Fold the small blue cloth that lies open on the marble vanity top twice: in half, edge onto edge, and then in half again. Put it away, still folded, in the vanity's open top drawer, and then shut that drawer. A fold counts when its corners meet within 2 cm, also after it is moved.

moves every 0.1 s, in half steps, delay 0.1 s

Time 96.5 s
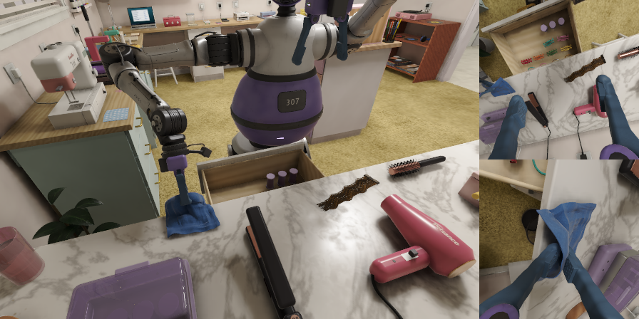C538 R460622359514588455525453415002e404553443 L545544397500600500597500524100e606504447

R504492489521500506500
R504492489521500506500
R504494489521500506500
R505496488518500506500
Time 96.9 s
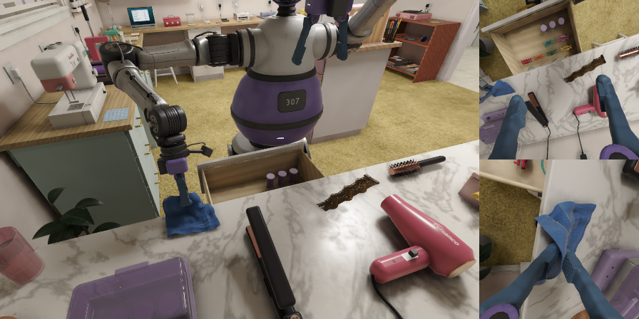C538 R461620357510594468527466410002e407550436 L545544397500600500597500524100e606504447

R507498486518500506500
R506500485518500506500
R504502486518500506500
R505502488518500506500
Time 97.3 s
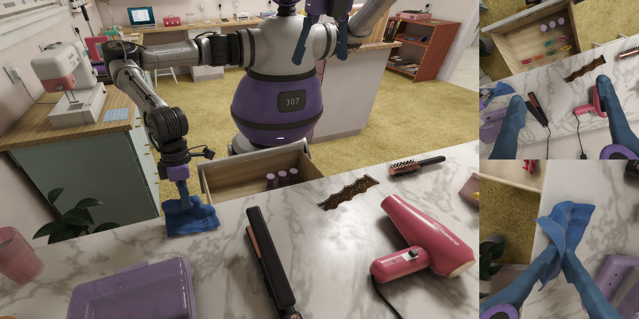C538 R462620354506598481528480406002e414548428 L545544397500600500597500524100e606504447

R505502488517500504500
R502504487515500506500
R502506487515500506500
R504508486515500506500
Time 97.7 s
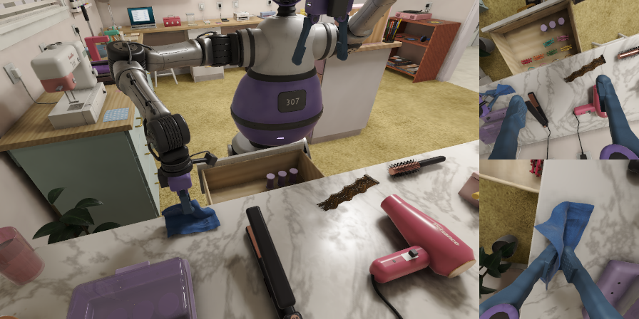C538 R463620351502600496529495404002e423547419 L545544397500600500597500524100e606504447

R506512485515500506500
R506514485514500504500
R506514485514500504500
R504512486512500505500
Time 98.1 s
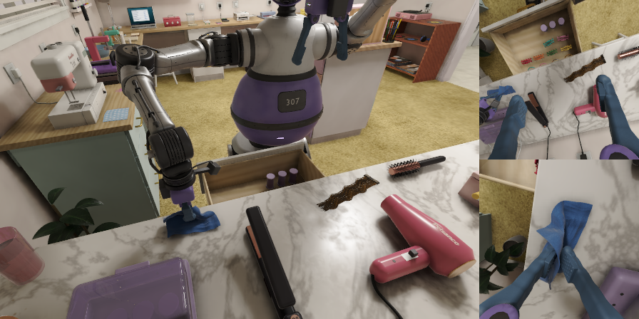C538 R464623348499600506529506404002e429549414 L545544397500600500597500524100e606504447

R504512489511500504500
R503508495
R500502497501500502500
hold
